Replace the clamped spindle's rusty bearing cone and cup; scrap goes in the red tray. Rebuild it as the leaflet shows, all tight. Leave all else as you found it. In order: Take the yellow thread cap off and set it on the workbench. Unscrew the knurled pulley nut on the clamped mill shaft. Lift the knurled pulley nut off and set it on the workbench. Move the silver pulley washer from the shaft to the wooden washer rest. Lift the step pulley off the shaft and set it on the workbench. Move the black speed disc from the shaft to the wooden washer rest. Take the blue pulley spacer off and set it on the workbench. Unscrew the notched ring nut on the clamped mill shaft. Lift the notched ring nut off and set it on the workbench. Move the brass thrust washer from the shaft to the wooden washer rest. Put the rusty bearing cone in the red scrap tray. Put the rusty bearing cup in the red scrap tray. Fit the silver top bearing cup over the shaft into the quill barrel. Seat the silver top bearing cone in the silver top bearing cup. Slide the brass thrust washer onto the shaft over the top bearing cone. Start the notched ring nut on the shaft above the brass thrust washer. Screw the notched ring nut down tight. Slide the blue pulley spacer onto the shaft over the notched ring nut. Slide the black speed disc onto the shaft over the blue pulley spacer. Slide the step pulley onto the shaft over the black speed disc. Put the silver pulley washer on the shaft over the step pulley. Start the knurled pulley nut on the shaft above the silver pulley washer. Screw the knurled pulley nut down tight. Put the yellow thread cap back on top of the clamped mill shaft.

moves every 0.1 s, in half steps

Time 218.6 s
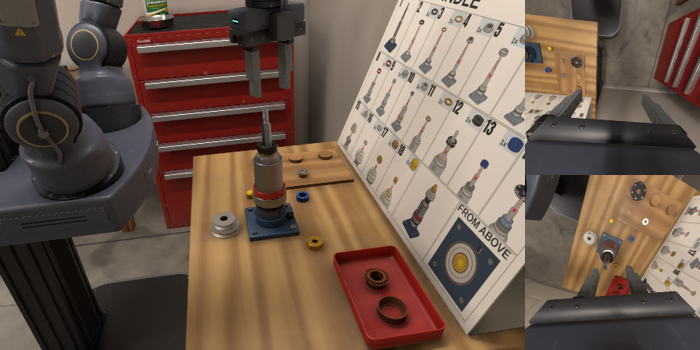C531 R501553406500600500580500560044e432473375 L493538505500600500486500599110e416474521

R547522554500460500500
R539552543500462500500
R526576528500462500500
R516592517499462498500
R512598514501462497500
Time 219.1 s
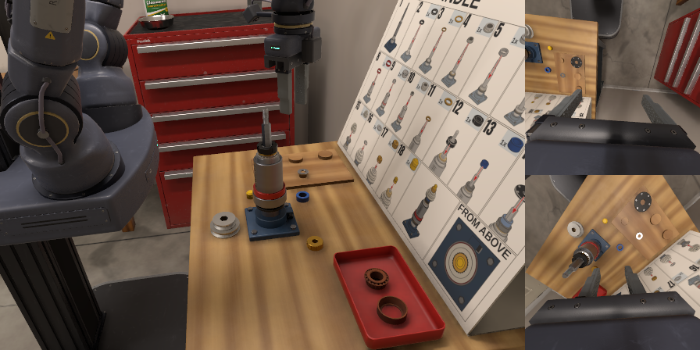C531 R510566416499600500556501583044e448478382 L493538505500600500486500599110e416474521

R512598514502462499500
R512598514500462500500e561540508
R512596514500462500500
R512596513502462499500
R509592512501462497500
